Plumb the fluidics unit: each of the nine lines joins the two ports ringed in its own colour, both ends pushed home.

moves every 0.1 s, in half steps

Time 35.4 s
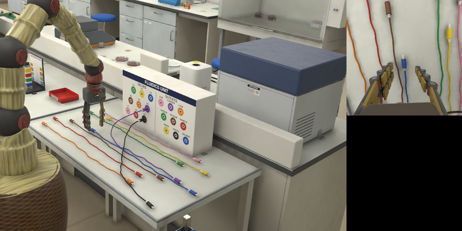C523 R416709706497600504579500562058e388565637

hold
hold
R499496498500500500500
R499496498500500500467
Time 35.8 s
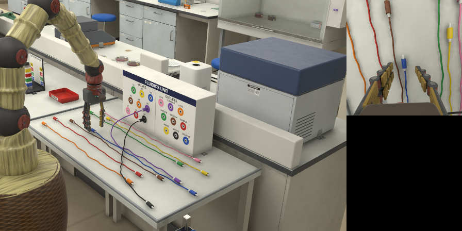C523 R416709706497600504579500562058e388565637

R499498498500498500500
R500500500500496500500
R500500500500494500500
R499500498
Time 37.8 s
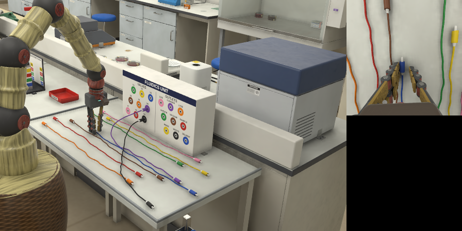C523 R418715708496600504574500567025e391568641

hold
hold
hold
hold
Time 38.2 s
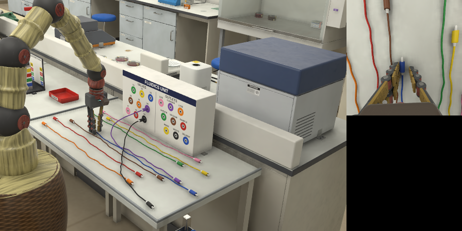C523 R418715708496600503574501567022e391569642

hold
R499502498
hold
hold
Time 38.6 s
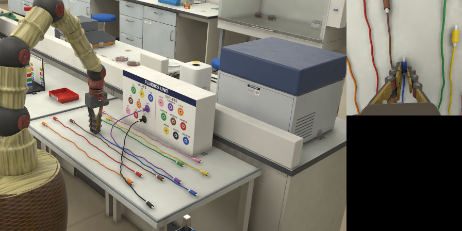C523 R418715708496600503574501567012e391569642

hold
hold
hold
hold
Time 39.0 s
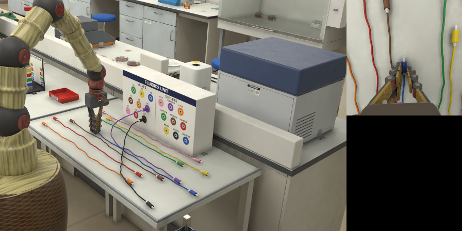C523 R418715708496600504574501567012e391569642

hold
hold
hold
R503488497
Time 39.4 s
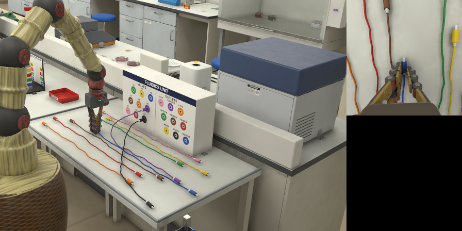C523 R418715708496600503574501567012e391569642

R507472496
R520444491500508500500
R535424486500520500500
R547424484500538500500
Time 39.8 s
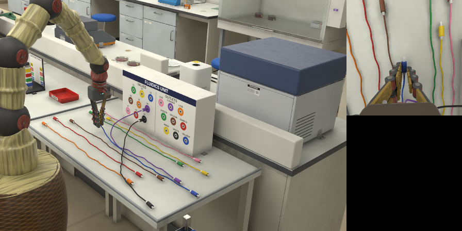C523 R423704706496600505580500560012e390564636

R552436485500552500500
R557446487499562498500
R557450487499564498500
R558454485498564501500
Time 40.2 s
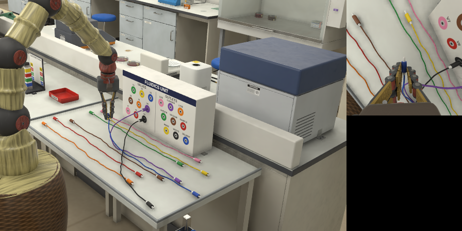C523 R434694704499600505598500521012e391561630

R560454484498562501500
R563454485500562500500
R561454486499564498500
R560456484499564498500
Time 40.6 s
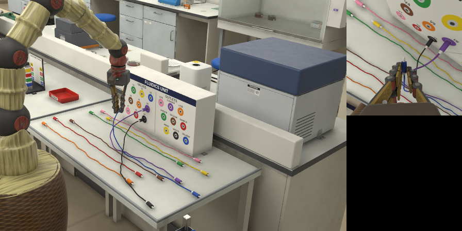C523 R447685701501600505597500476012e393559627

R561456486499562498500
R561456488500562500500
R563456492500562500500
R570458496500550500500
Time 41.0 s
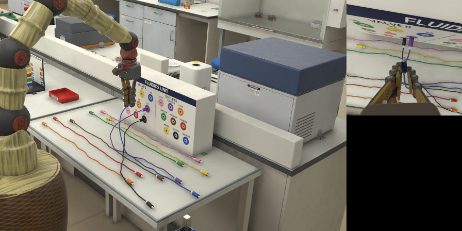C523 R460677700503600504578500437012e397559626

R573458503499536498500
R559472506499518498500
R537484511
R516494505
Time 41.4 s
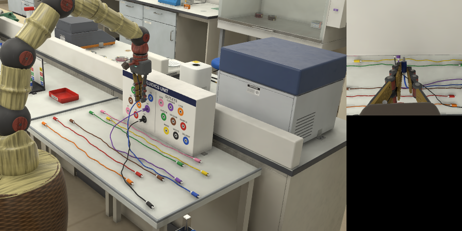C523 R470672702503600503570500429012e402561629

R504494501502500499500
hold
hold
hold
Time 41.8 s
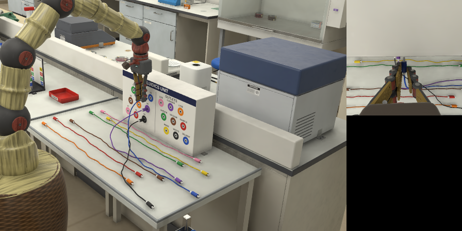C523 R471672702504600504570500429012e402561629

hold
hold
R502498499500502500500
R507498502
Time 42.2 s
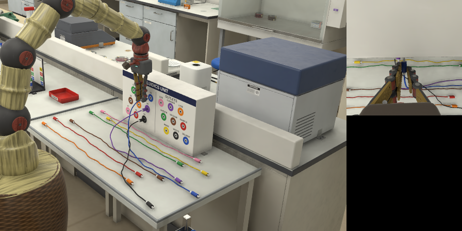C523 R471672702504600504570500428012e403561629

R510498505500502500500
R510498505
R508498504
R508496504
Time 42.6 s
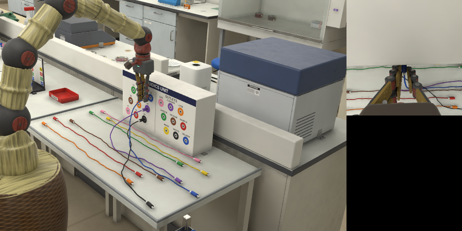C523 R473673704504600503569500428012e404562631

R508496504
R508496504
R508496506
R508496506
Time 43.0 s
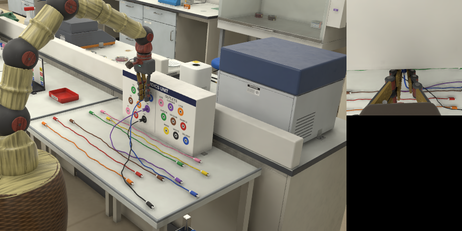C523 R474672705503600503569500428012e405563632

R511496507501500497500
R511496507503500497500
R511496509
R514496510
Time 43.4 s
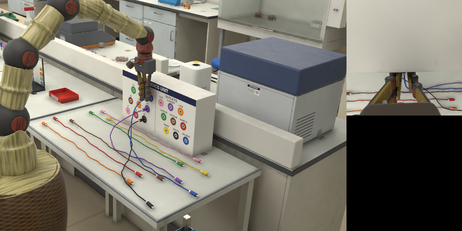C523 R475672706504600503569500428012e406564633

R508496506502500499500
R502496499
R499498498
R499498496
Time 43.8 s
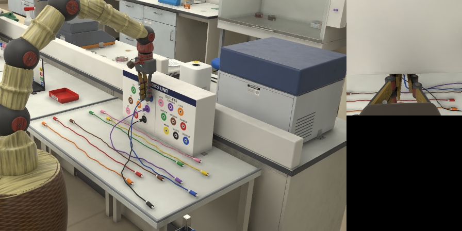C523 R475672706504600504569500428012e406564633

R499498496500500500500
hold
hold
R499496496
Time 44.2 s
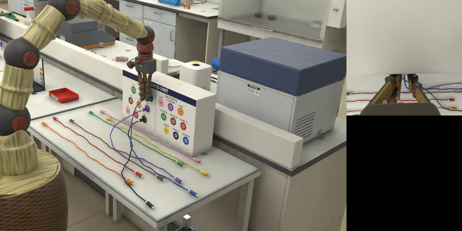C523 R475672706503600503569500428012e406564633

hold
hold
hold
R499496496500500500513
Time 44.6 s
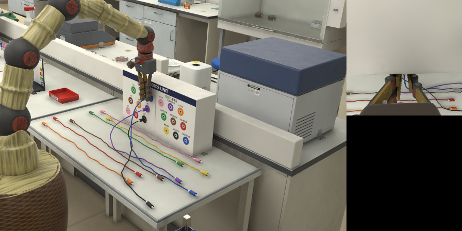C523 R475672706503600503569500428012e406564632

hold
hold
hold
hold
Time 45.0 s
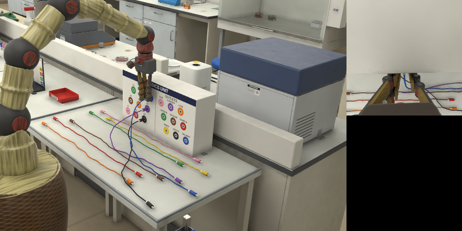C523 R475672706503600503569500428024e406563632

hold
hold
R499488496
R494476494
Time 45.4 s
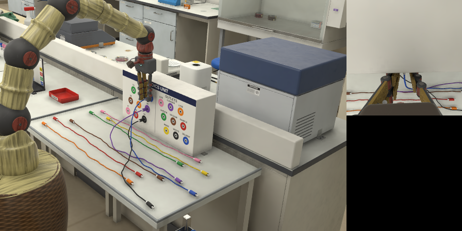C523 R475671706503600503569500428025e406563632

R473456496502498499500
R449442500502496499500
R419454510502482499500
R395488520500466500500
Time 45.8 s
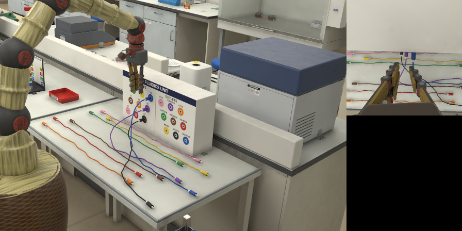C523 R462663707504600505575500434025e398559628

R383520529499452498500
R384534532502444499500
R384540530504440499500
R385540528504438501500
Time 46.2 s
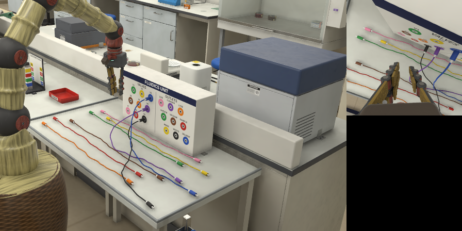C523 R438671713504600507595499468025e389557627

R383540529504438501500
R384540530504440501500
R382542531503440501500
R382540533503438503500
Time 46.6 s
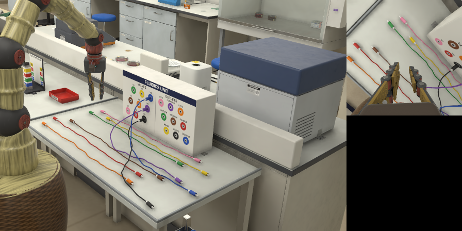C523 R414679720500600509599499510025e382557629

R384540530505438503500
R386540530505438503500
R384540530505440503500
R382542531504440505533
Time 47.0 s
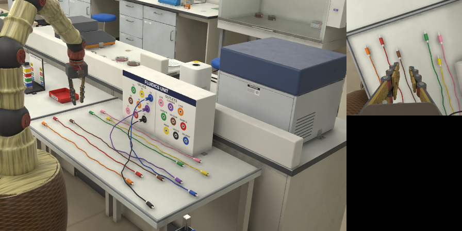C523 R391688726495599511586499551025e377559634

R384546530504446505500
R389552529503456503500
R407560525503472503500
R428570518
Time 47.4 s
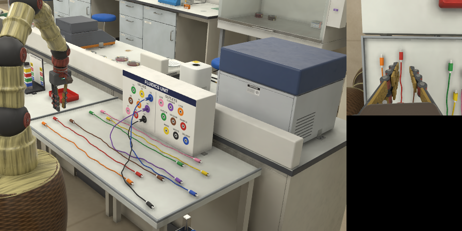C523 R371698731491599510570499572027e371564643

R457562510501496502500
R480546504
R496522501
hold
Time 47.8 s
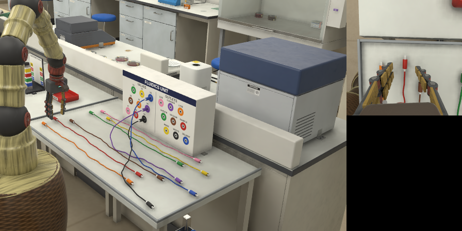C523 R365709733490599509569500573058e369569649

hold
hold
R501500497501502502467
R501502497501504502500
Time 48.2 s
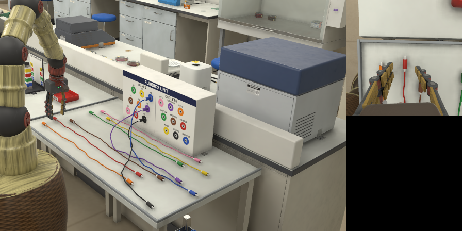C523 R366709733490599510569500572058e369569649

R501502497500506500500
R501500497500506500500
R501500497500506500500
R501502497
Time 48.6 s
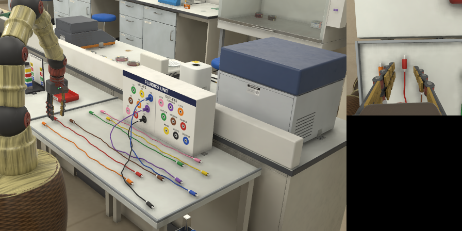C523 R366710733490599510572500570049e369569650

R501502497500504500500
R501502497500506500500
R501508497
R501514496
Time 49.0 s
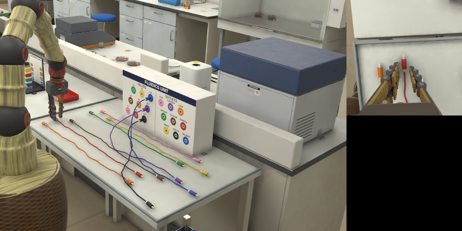C523 R366712733490599510574500567025e370570651

R501516497
R499512498
R499508498
R499504498
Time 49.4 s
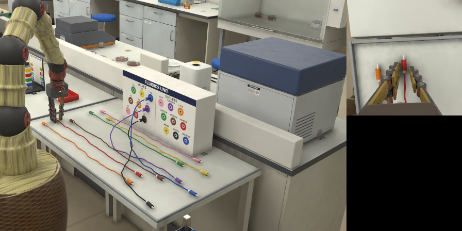C523 R366715733490599510574500567025e370572652

R499504498502500499475
hold
hold
hold
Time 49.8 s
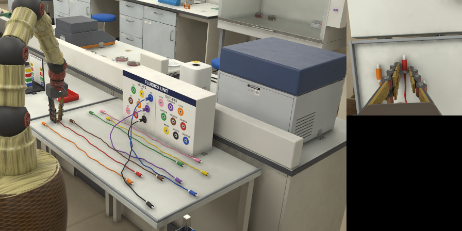C523 R366715733490599510574501567020e370572653

R502504499
hold
hold
hold
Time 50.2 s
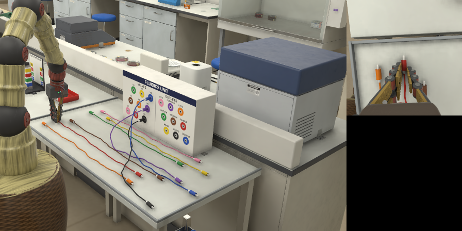C523 R366715733490599510574500567012e370572653

hold
hold
hold
hold
